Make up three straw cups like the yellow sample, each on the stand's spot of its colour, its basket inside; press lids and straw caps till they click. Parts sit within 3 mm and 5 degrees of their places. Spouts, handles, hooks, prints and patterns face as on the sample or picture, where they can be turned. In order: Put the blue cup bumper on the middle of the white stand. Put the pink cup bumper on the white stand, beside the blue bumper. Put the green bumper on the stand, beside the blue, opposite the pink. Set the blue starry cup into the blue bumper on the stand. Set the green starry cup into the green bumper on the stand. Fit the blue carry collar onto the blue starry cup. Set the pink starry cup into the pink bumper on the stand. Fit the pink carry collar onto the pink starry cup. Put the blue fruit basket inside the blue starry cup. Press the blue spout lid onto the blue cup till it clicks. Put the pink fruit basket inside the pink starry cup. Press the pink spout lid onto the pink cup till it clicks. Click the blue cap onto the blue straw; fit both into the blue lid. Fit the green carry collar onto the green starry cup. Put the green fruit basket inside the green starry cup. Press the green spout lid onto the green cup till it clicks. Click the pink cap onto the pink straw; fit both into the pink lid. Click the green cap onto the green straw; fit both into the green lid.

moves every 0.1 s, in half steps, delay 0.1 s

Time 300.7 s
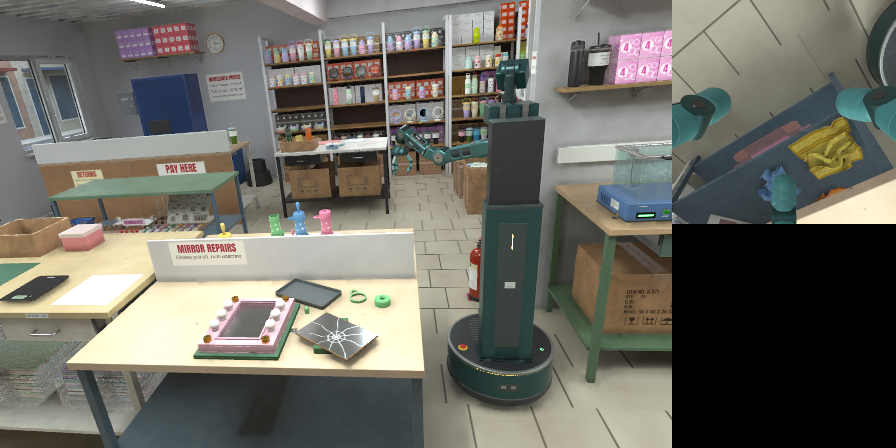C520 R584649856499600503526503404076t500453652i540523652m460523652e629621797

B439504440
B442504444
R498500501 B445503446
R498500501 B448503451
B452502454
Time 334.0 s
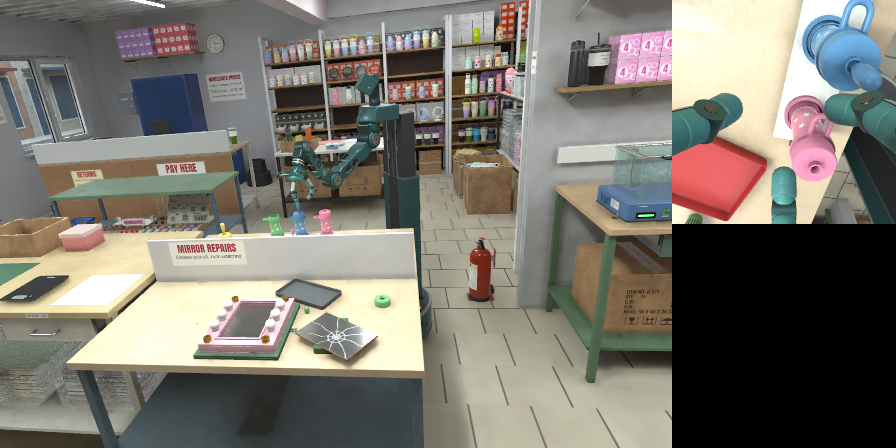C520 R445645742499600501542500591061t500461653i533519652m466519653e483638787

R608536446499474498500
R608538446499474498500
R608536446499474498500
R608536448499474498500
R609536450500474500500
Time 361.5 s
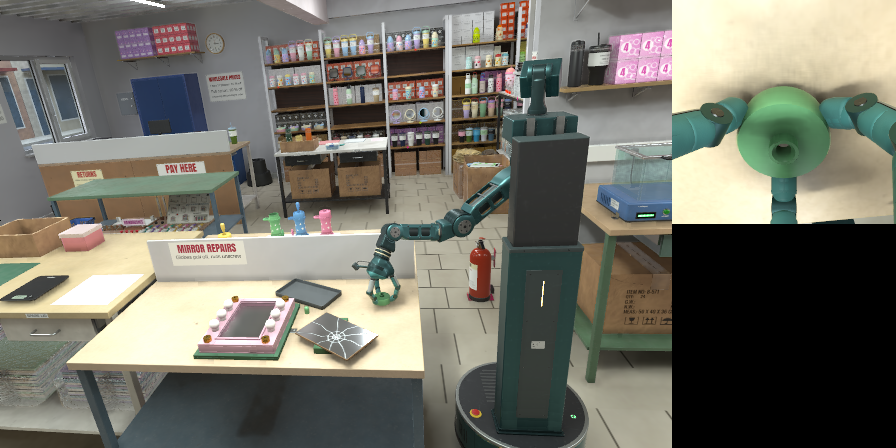C520 R522698586500600500573500568051t500466652i529517651m470517652e599645613

R502390499
R500380500
R500374500
R500374500
R500378500
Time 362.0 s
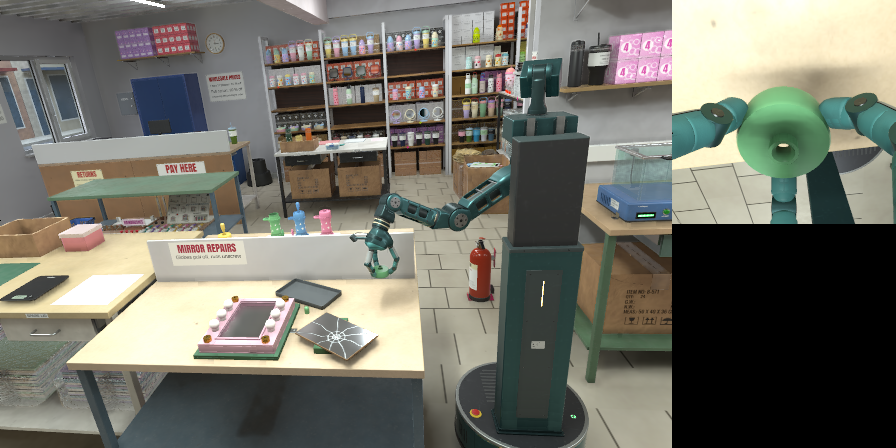C520 R522669586499600500573500568051t500466652i529517651m470517652e595638612

R500384500
R500400500
R500426500
R502458499
R500482500
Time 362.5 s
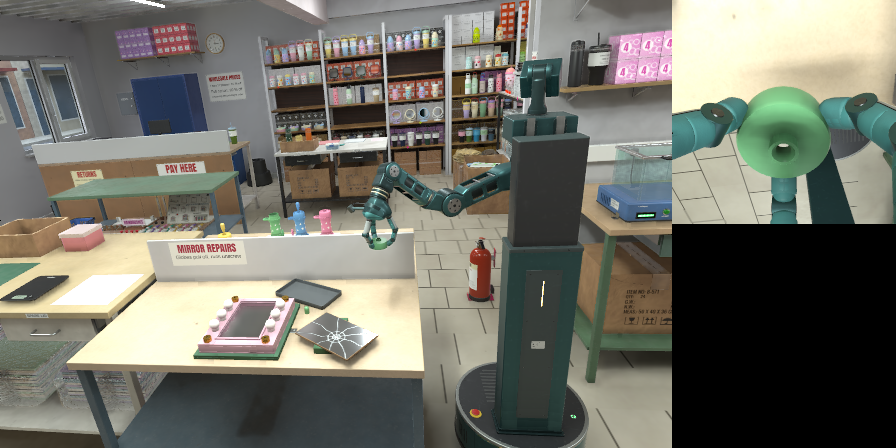C520 R522643586500600500573500568051t500466652i529517651m470517652e589623611

hold
hold
hold
B503500498
B513500493
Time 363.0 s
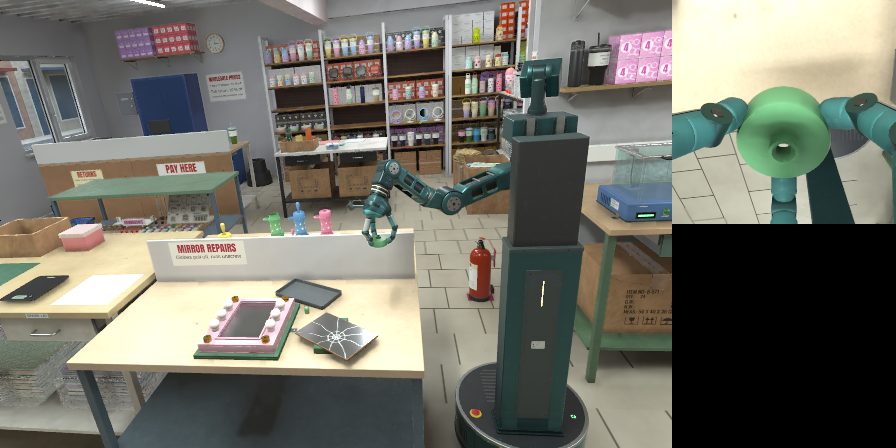C520 R522642586500600500573500568051t500466652i529517651m470517652e588621611

B527500486
B541499479
B552499474
B560498470
R502498506 B563498469
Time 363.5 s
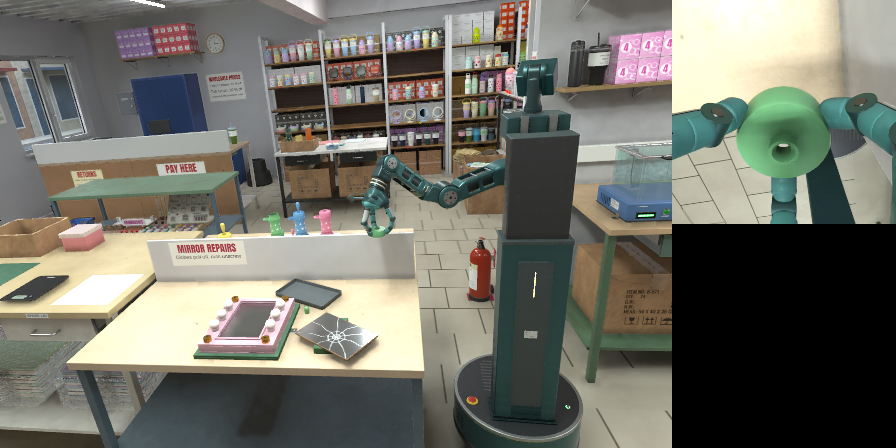C520 R524643613500600501577500563051t500466652i529517651m470517652e591621630

B563498468
B559499471
B553499474
R501500497 B543499478
Rt500538480m545473467 B531499484
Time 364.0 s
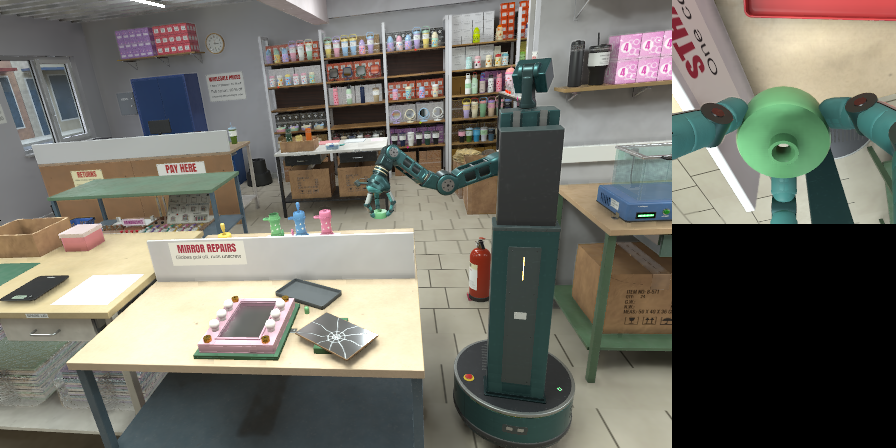C520 R531642660500600500584500555051t500466652i529517651m470517652e600621669

R499500492 B516500492
hold
hold
hold
Rm545473467
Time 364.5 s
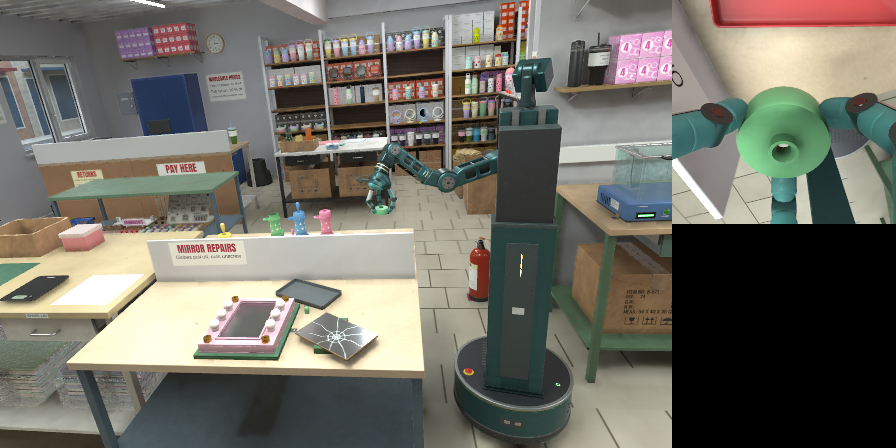C520 R533643667500600500585500553051t500466651i529517651m470517652e603621679

Rm545473467
Rm545473467
Rm545473467
Rm545473467
Rm545473467
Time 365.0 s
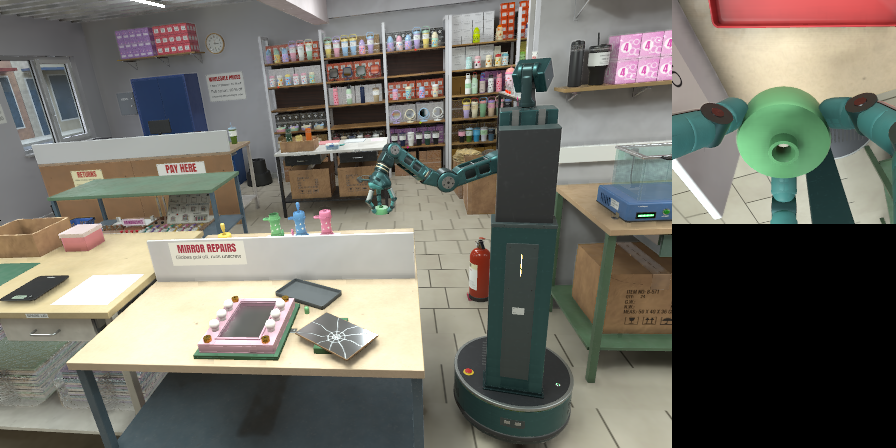C520 R533642668500600500585500553051t500466651i529517651m470517652e603621679

Rm545472467
Rm545472467
Rm545472467 B502500502
Rm545472467 B506500505
Rm545472467 B511500510
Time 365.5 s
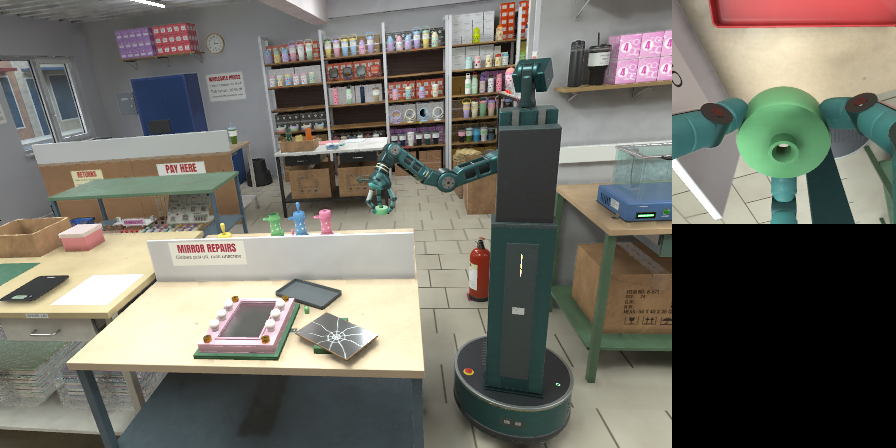C520 R533642668500600500585500553051t500466651i529517651m470517652e603621680

Rm545472467 B515500514
Rm545472467 B519500517
Rm544472467 B523500520
Rm544472467 B527501524
Rm544472467 B531501528
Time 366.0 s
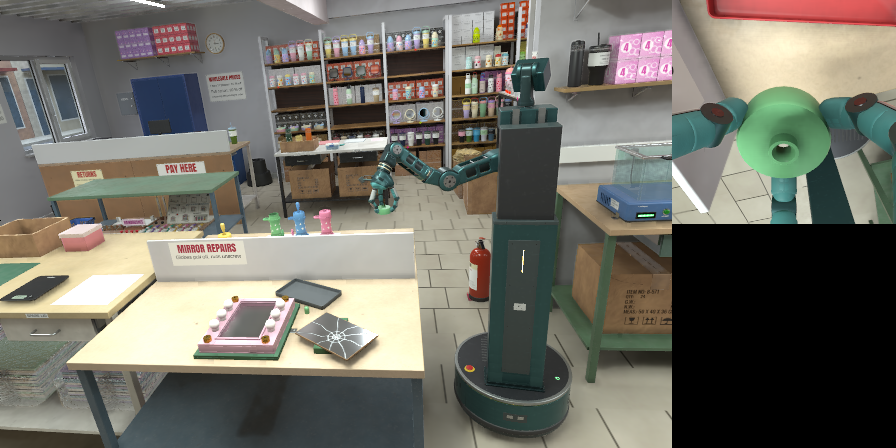C520 R536642668500600500582500558051t500466651i529517651m470517652e605621684

R500500500m544472467 B535501530
Rm544472467 B538501533
R501498502m544472467 B542501537
Rm544472467 B546502541
Rm544472467 B549502544
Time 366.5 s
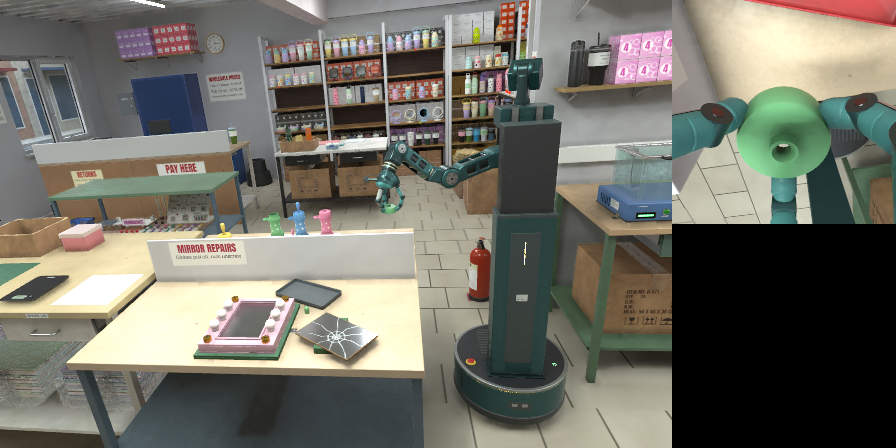C520 R542642670500600500574500567051t500466651i529517651m470517652e609621693

R501500502m544472467 B552502546
Rm544472467 B555503547
R500500500m544472467 B559503552
Rm544472467 B561503553
Rm544472467 B563503554
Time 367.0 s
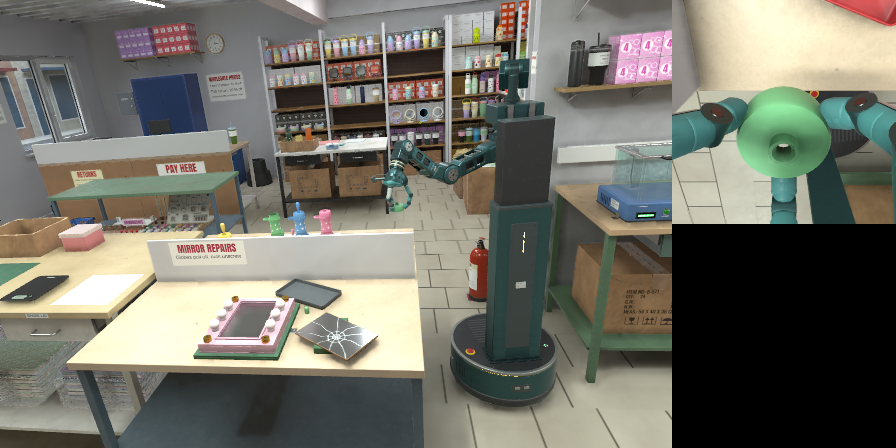C520 R551642673500600500561500579051t500466651i529517651m470517652e612621707

Rm544472467 B566504558
Rm544472467 B569504561
Rm544472467 B571504561
R499500503m544472467 B572504562
Rm544472467 B574505564
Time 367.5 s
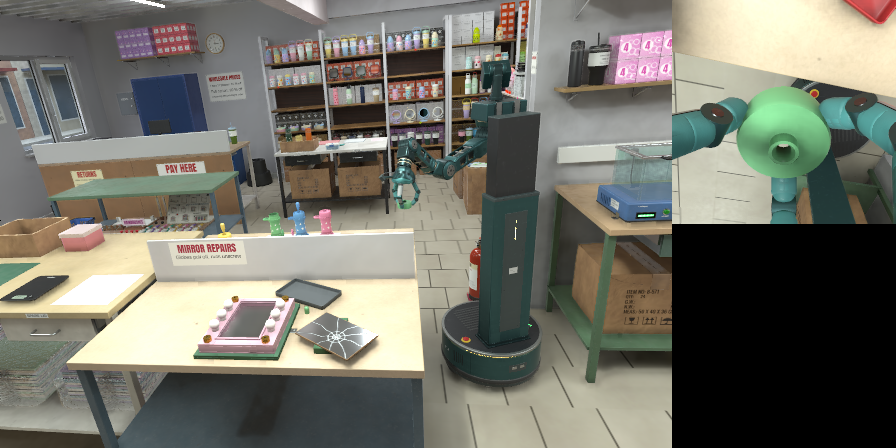C520 R560642680500600500542500591051t500466651i529517651m470517652e612621726

Rm544472467 B575505566
Rm544472467 B576505566
Rm544472467 B577505566
Rm544472467 B578505567
Rm544472467 B579506568
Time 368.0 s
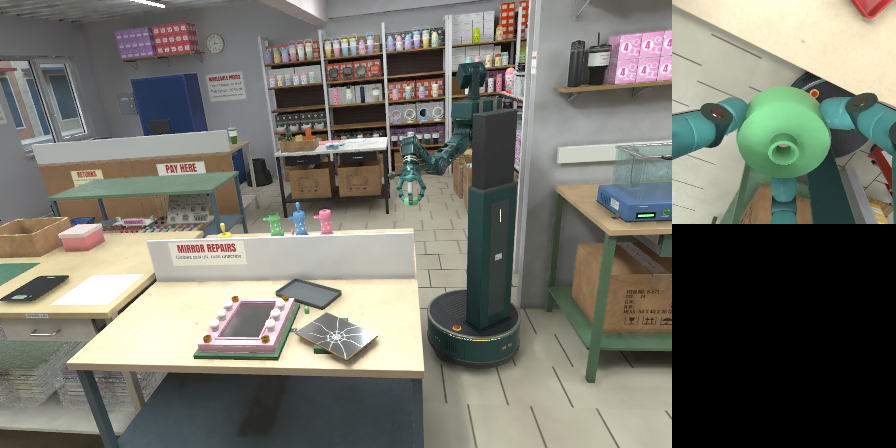C520 R569642690500600500519500598051t500466651i529517651m470517652e608621747

Rm544472467 B578506568
Rm544472467 B578506567
Rm544472467 B578505566
Rm544471467 B577505566
Rm544471467 B577505567
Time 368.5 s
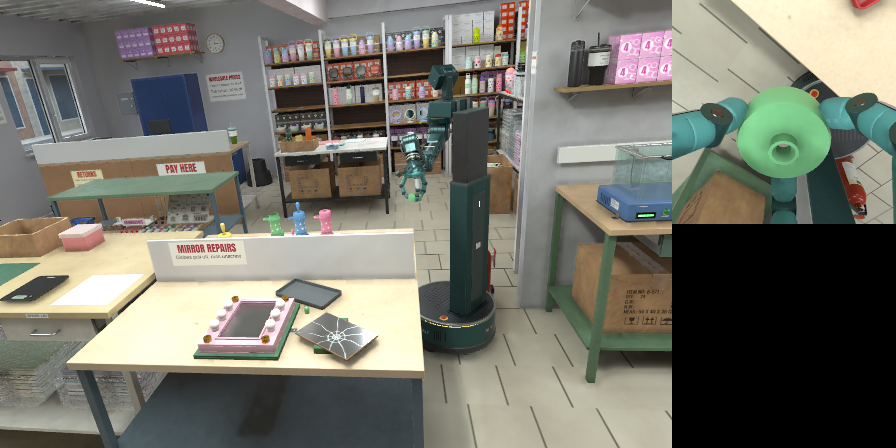C520 R575642702499600500494500600051t500466651i529517651m470517652e598621767

Rm544471467 B577506567
Rm544471467 B576505565
Rm544471467 B574505562
Rm544471467 B571505561
Rm544471467 B571505561
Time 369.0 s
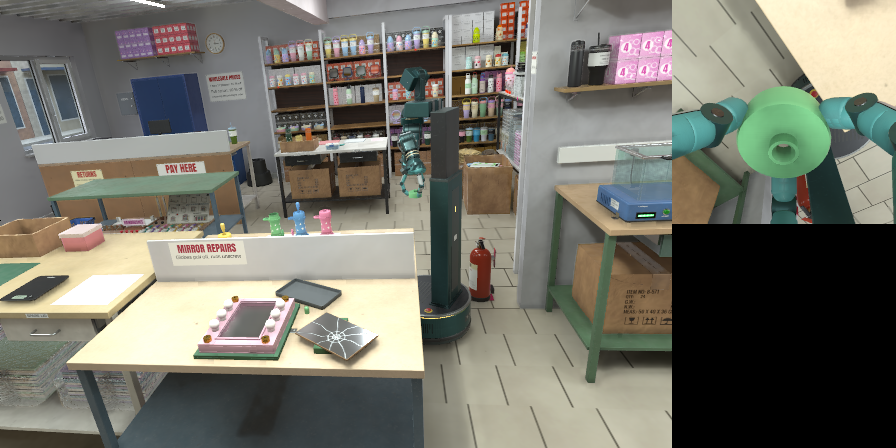C520 R577642714500600500469500595051t500466651i529517651m470517652e584621783

Rm544471467 B568504557
Rm544471466 B566504554
Rm544471466 B564504553
Rm544471466 B562503551
Rm544471467 B558503547
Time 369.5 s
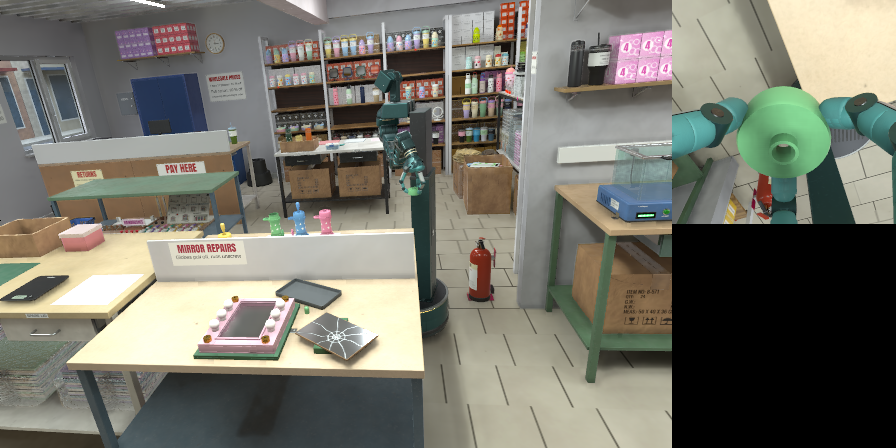C520 R578642725500600500449500586051t500466651i529517651m470517652e569621795

Rm544471467 B555503545
Rm544471467 B553502543
Rm544471467 B550502539
Rm544471467 B547502537
R500500500m544471467 B543501535
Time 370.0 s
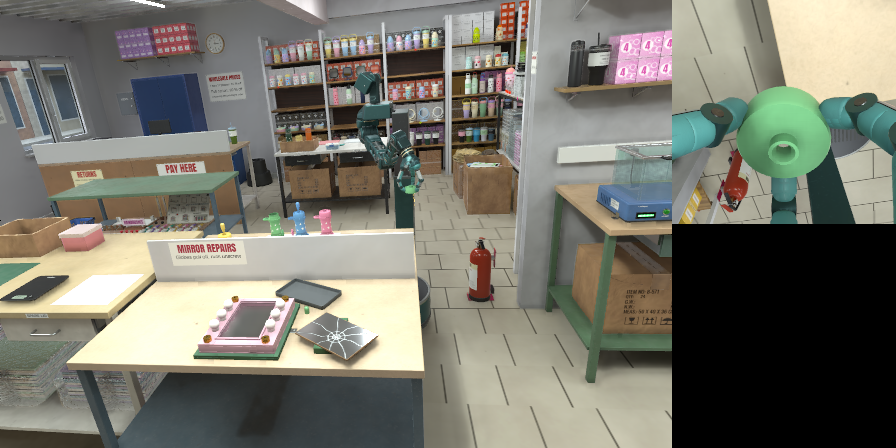C520 R576642734500600500435500576051t500466651i529517651m470517652e555621801

Rm544471467 B539501530
Rm544471467 B535501528
R502500499m544471466 B531501525
Rm544471466 B528500521
Rm544471466 B524500517
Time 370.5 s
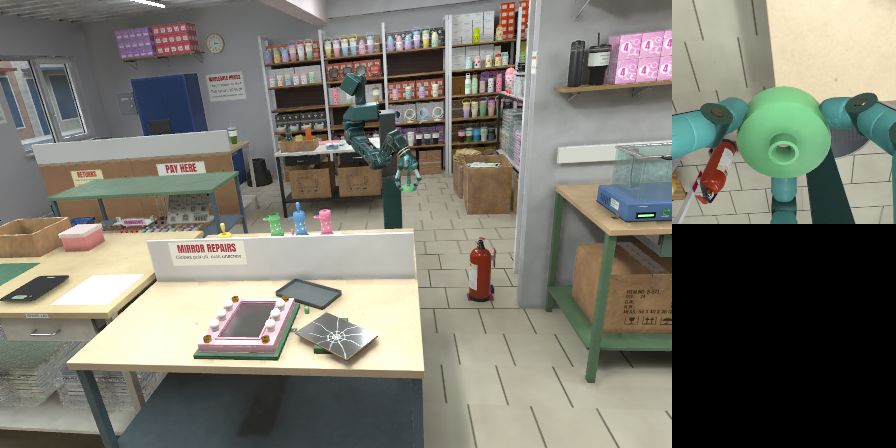C520 R573642740500600500427500568051t500466651i529517651m470517652e544621804

R498500501m544471466 B520500515
Rm544471466 B515500513
Rm544471466 B511500510
Rm544471466 B507500507
Rm544471466
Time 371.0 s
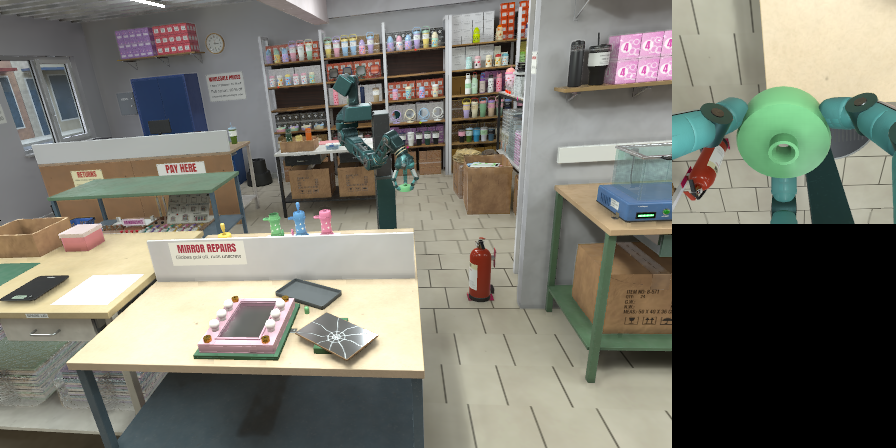C520 R570642742500600500424500565051t500466651i529517651m470517652e538621805

Rm544471466
Rm544471466
Rm544471466
Rm544471466
Rm544471466
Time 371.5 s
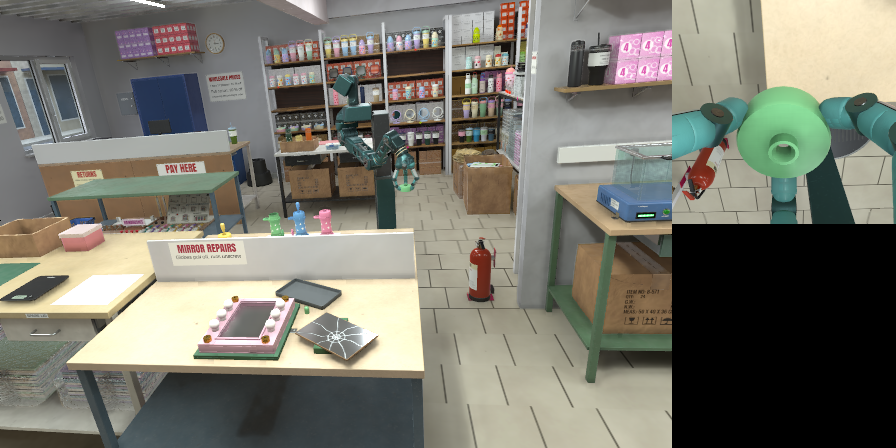C520 R571642742500600500423500564051t500466651i529517651m470517652e538621805

Rm544471466
Ri457476470m544471466
Rm544471466
Rm544471466
Rm544471466
R491500499m544471466
R473500496500504500500m544471466
R446500493500508500500m544471466
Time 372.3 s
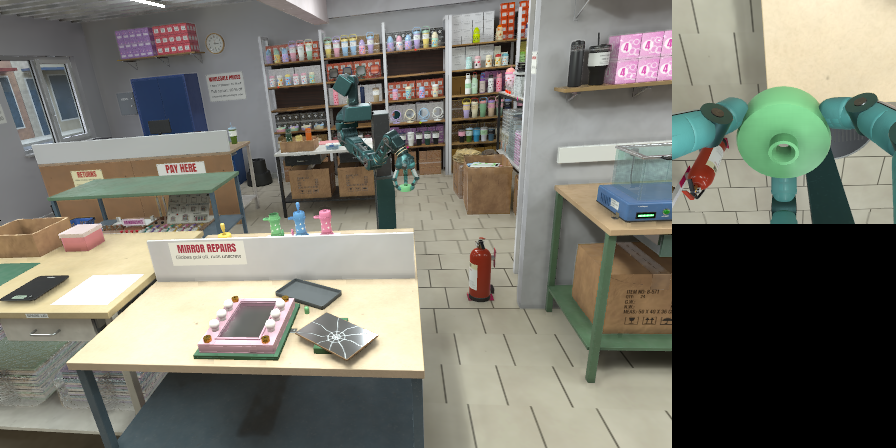C520 R571642742500600500423500564051t500466651i529517651m470517652e538622805

R415498490500512500500m544471466
R390500487500514500500m544471466
R379500486500516500500m544471466
R376500490500518500500m544471466
R376500494500518500500m544471466
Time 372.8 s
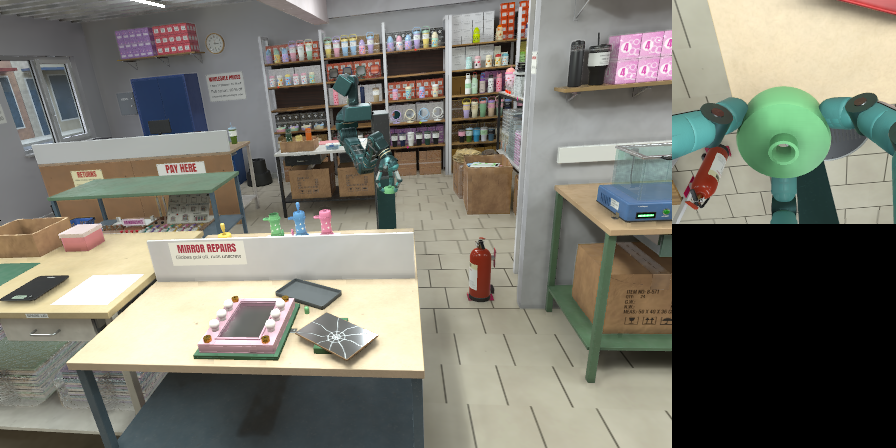C520 R548642739500600499431500572051t500466651i529517651m470517652e525626803

R375498497500518500500m544470466
R373500499503518501500m544470466
R374500501503520501500m544470466
R376500505500520500500m544470466
R374498507498518501500i457476471m544470466
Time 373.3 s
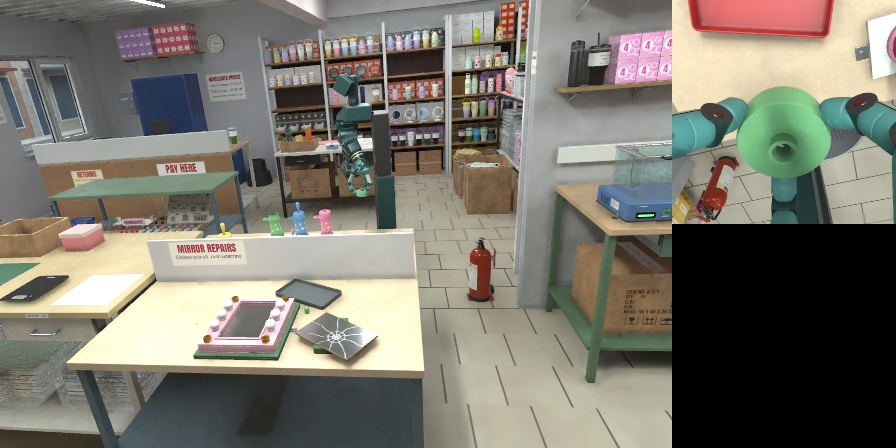C520 R515642738500600500444500583051t500466651i529517651m470517652e506629802

R375498509500518500500m544470466
R375498514501520502500m544470466
R376500518501520502500m544470466
R377500519500518500500m544470466
R377498521500518500500i457476471m544470466
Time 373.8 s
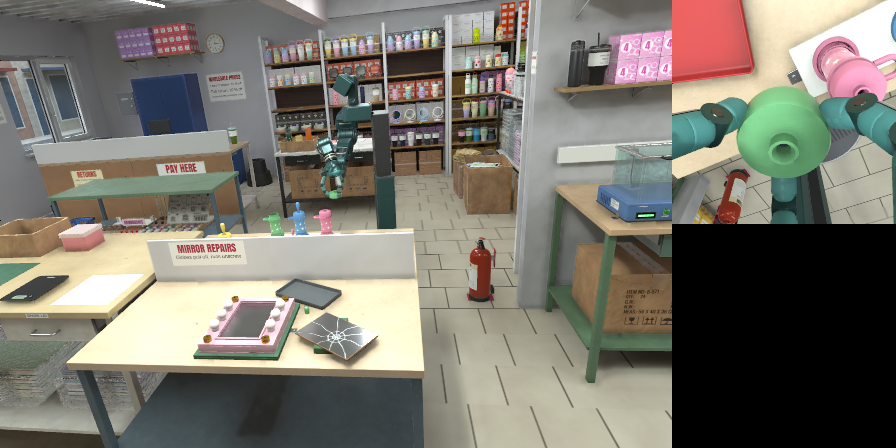C520 R482642741500600500459500591051t500466651i529517651m470517652e488629805

R377498526500518500500i457476471m544470466
R378500529499518503500i457476471m544470466
R379500531499518503500i457476471m544470466
R380498533500518500500i457476471m544470466
R381500537500518500500i457476471m544470466
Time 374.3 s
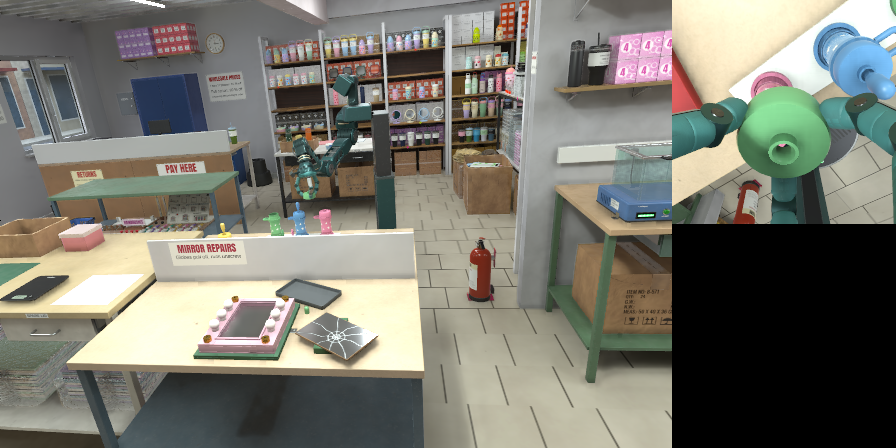C520 R450642748500600500475500597051t500466651i529517651m470517652e470626811

R381502541500516500500i457476471m544470466
R385512542500516500500i457476471m544470466
R396532542500514500500i457476471m544470466
R408554540499512503500i457476471m544470466
R419572535499512503500i457476471m544470466
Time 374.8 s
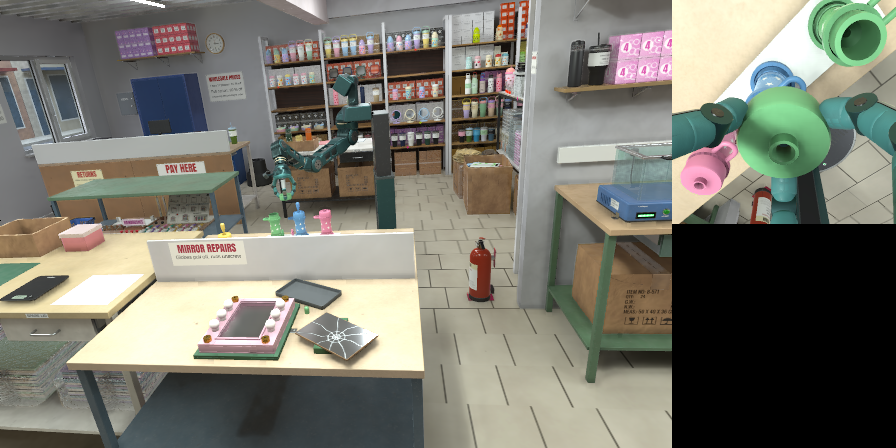C520 R420645759501600500489500599051t500466651i529517651m470517652e455621819

R438572528501510502500i457476471m544470465
R458558520500506500500i457476471m544470465
R478538510i457476471m544470465
R493516503i457476471m544470465
R500504500i458476471m544470465
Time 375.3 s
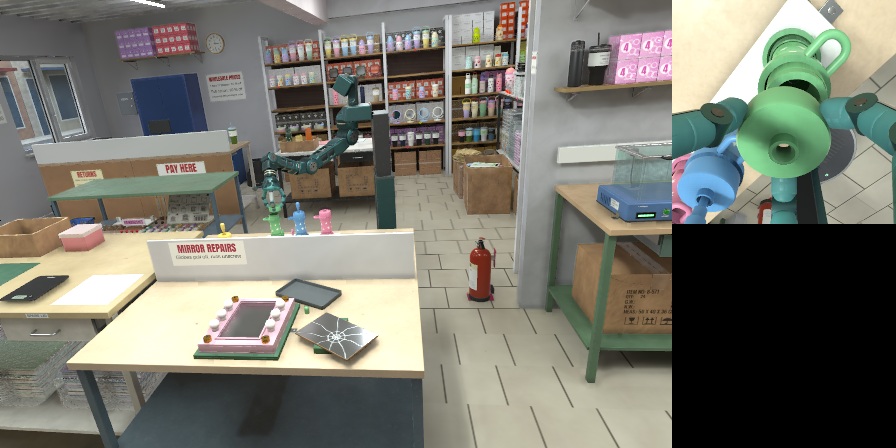C520 R405661765500600500496500600051t500466651i529517651m470517652e450624826

Rm544470465
Rm544470465
R496496501m544470465
R491490504m544470465
R487490505m544470465
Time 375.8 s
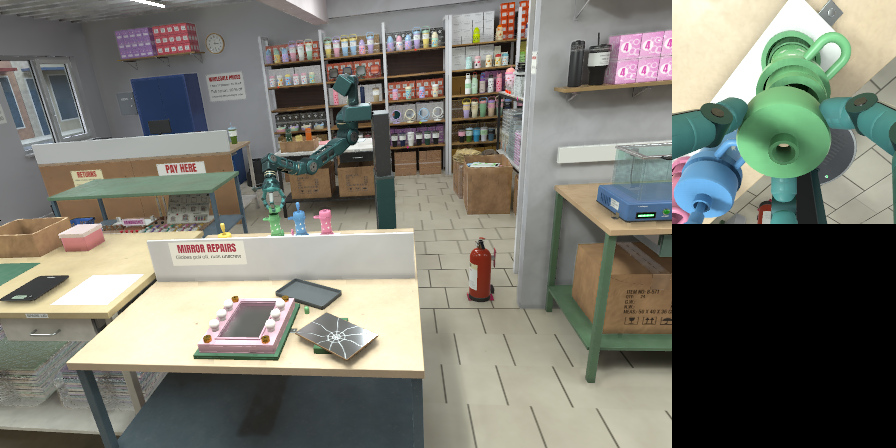C520 R405661765500600500496500600051t500466651i529517651m470517652e449625826

R489500504m544470465
R493510503m544470465
Rt500539479m544470465
Rm544470465
Rm544470465
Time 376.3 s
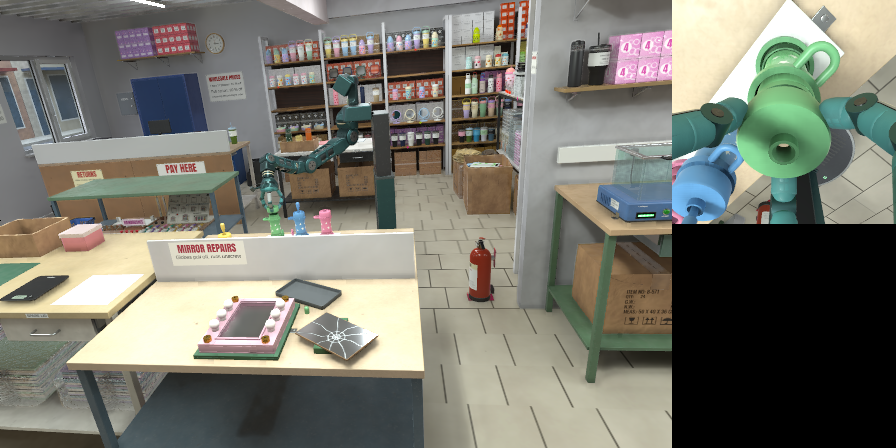C520 R402661766500600500496500600051t500466651i529517651m470517652e448623827

Rt500538480m544470465
R501502502m544470465
R501510502501500502500m544470465
R501516502m544470465
R503518501m544470465
R503516501m544470465
R500516500m544470465
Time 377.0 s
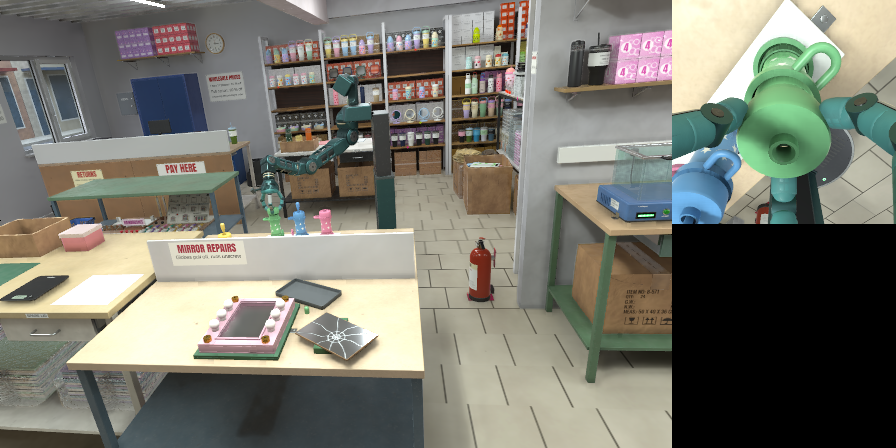C520 R402664766499600500496500600051t500466651i529517651m470517652e449625827

R500516500m544470465
R500518500i458476472m544470465
R500518500m544470465
R500516500m544470465
R500518500m544470465
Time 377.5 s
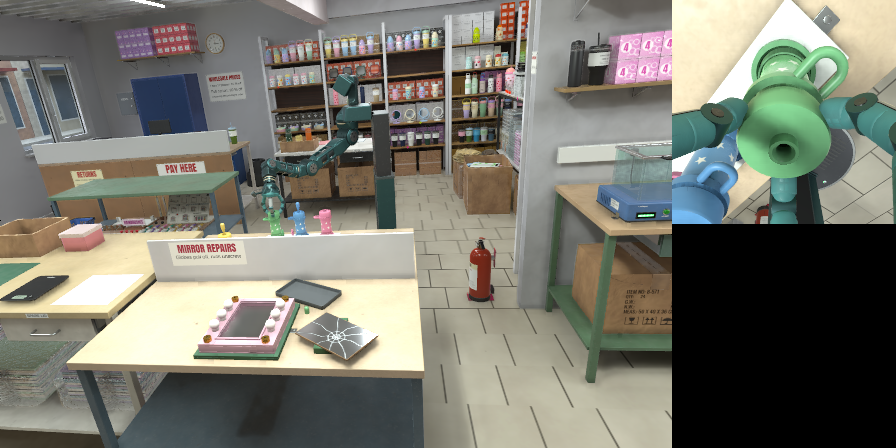C520 R403669766499600500496500600051t500466651i529517651m470517652e449627827

R500528500m544470465
R500540500i458476472m544470466
R500552500m543470468
R500556500i456475469
R500558500
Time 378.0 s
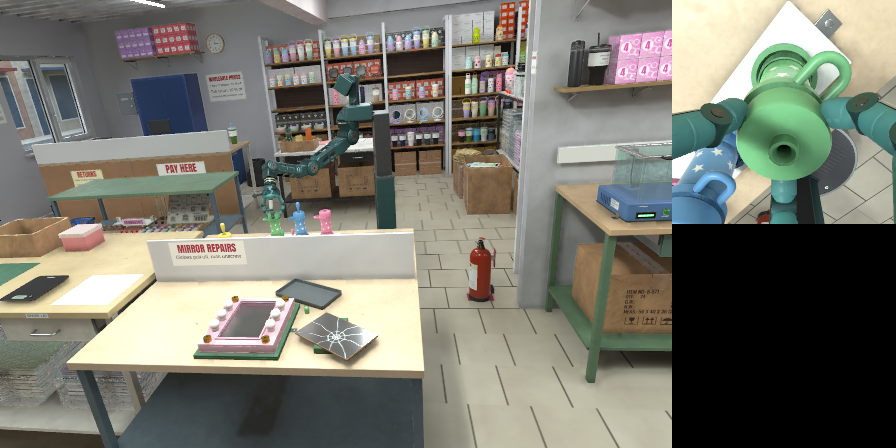C520 R402671766498600498496502600051t500466651i529517651m471517651e450627828

hold
hold
R502536499
R502514499
R502500499
R502486499
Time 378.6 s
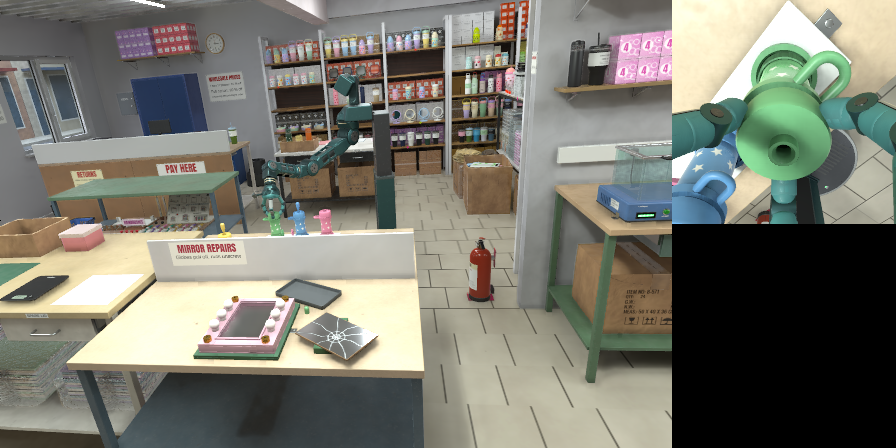C520 R402671766499600499496501600051t500466651i529517651m471517651e450628828

R503484501
hold
hold
hold
hold
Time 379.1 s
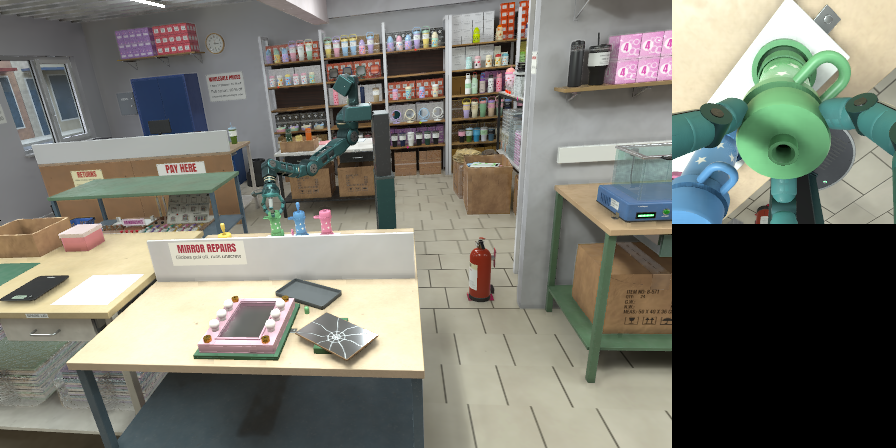C520 R403669766499600500496500600051t500466651i529517651m470517651e450627827

hold
hold
R501508502
R498516501
R498520501
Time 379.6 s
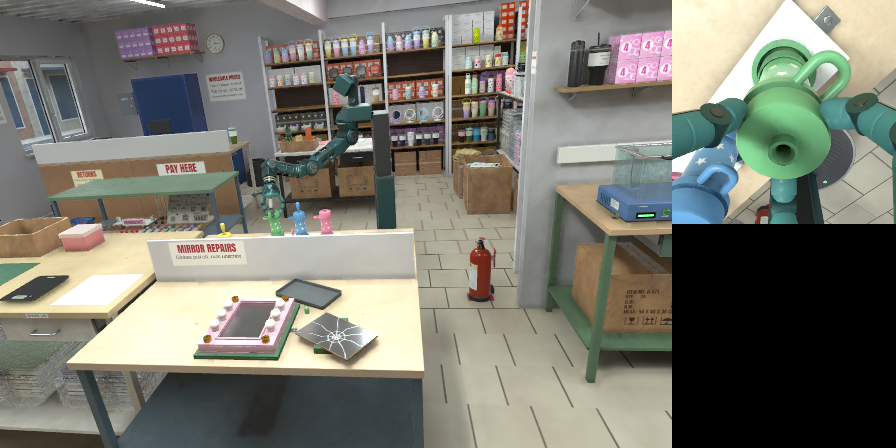C520 R403669766499600500496500600051t500466651i529517651m470517651e450627827

R500514500
R501508502
R500502500t500530487i465480480m537479479
R499500498t500511497i487492496m514492496
Rt500499500i500500501m500500501
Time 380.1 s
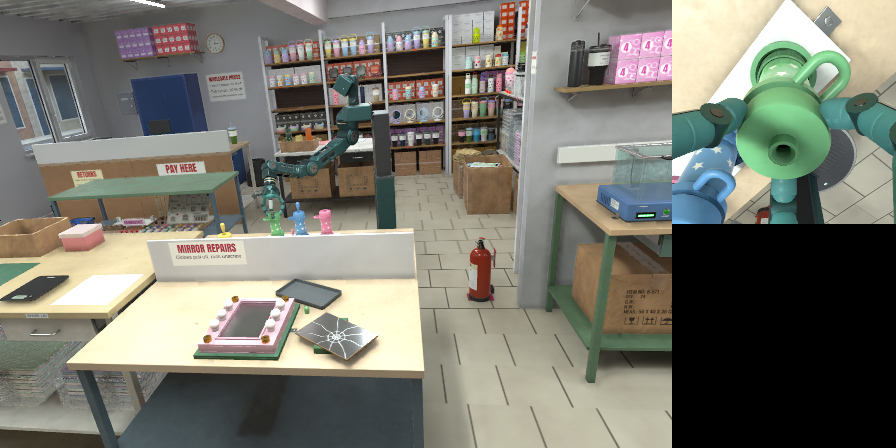C520 R402671766499600500496500600051t500466651i529517651m470517651e450627828

Rt500499500i501500500m499500500
Rt500499500i501500500m499501500
Rt500499499i501500499m499501499
Rt500495500i505503500m495503500
R501500502t500493500i507504500m494504500
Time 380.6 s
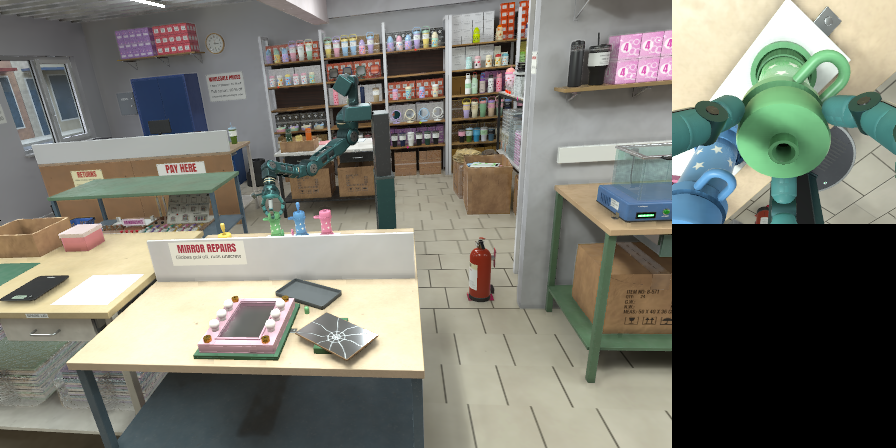C520 R402670766499600500496500600057t500463651i532518652m468519652e450627827

Rt500494501
Rt500497501i503502501
R500496500
R500480500
R500458500t500502500i498499500m502499500
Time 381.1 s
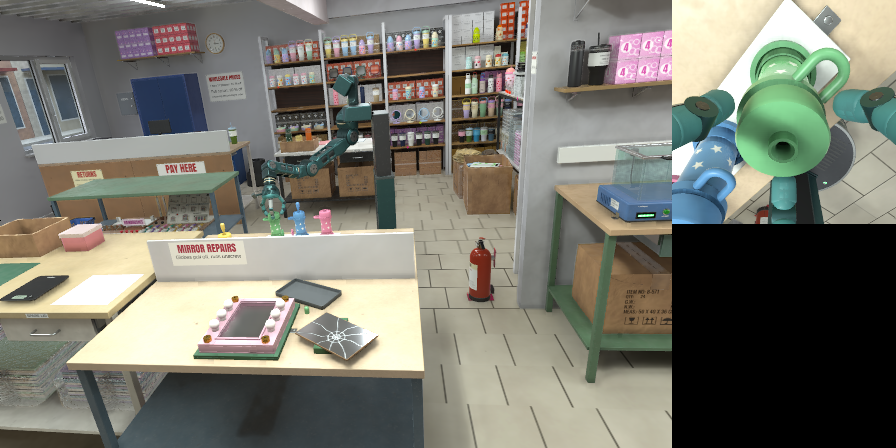C520 R403670766499600500496500600071t500456652i538522652m462522652e450627828

R500430500t500508500i493496500m507496501
R500412500t500512500i490494500m510494501
R500420500t500512500i490494500m510494500
R500444500t500512500i489494500m511494500
R500472500t500505500i495497500m504497500
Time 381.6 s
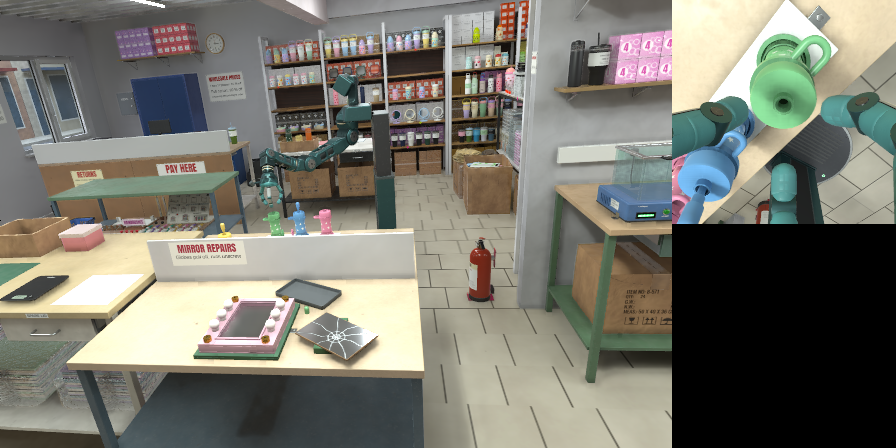C520 R402653766499600500496500600051t500467652i530517653m471517653e448619826

R500490500t500510497i487492495m514492495
Rt500502500i498499500m502499500
Rt500503499i496497498m505497498
Rt500516494i481489490m519489490
Rt500500501i500500501m500500501 B503500502
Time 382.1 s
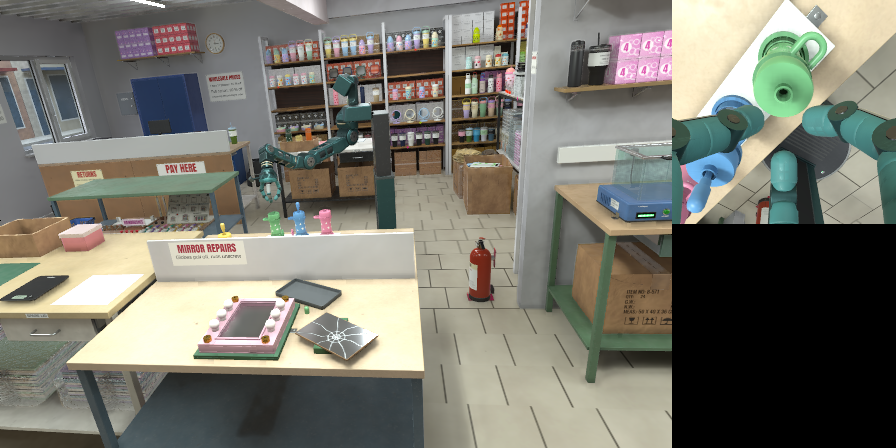C520 R402650766499600500496500600030t500476651i520512651m480511651e447617825

Rt500506498i493496497m507496497 B512500508
Rt500492504i510506506m489506506 B524500517
Rt500495502 B535501526
R493506498 B546501534
B554502539
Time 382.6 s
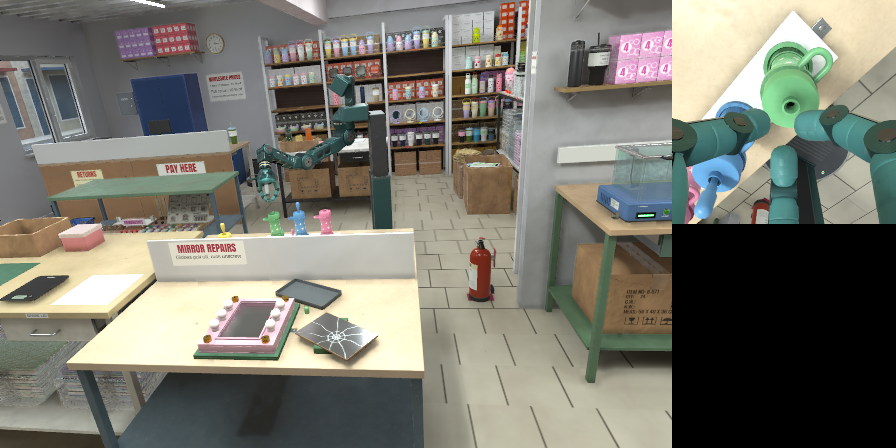C520 R400649761499600500492500600023t500479652i517510651m483510651e441617822

B562502544
B565503547
R499500498 B568503548
B568503548
B566503545
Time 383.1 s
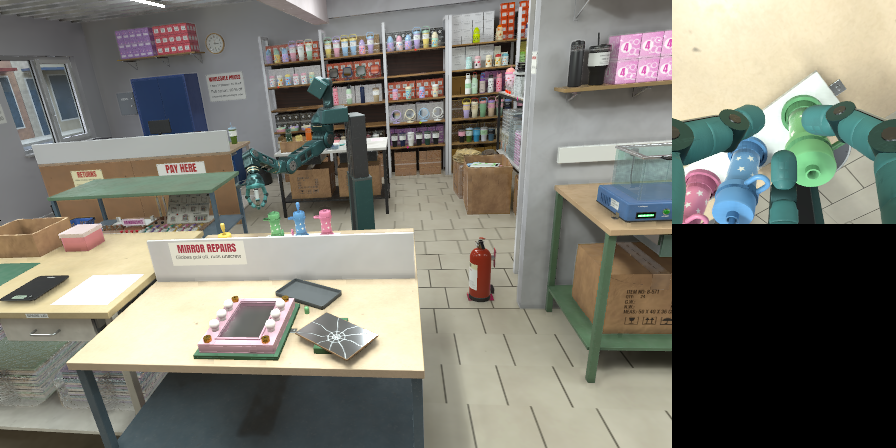C520 R388649740499600500476500597029t500477652i519511652m480511652e420617807

B561503543
B554502539
B546502532
B536501525
B525501517
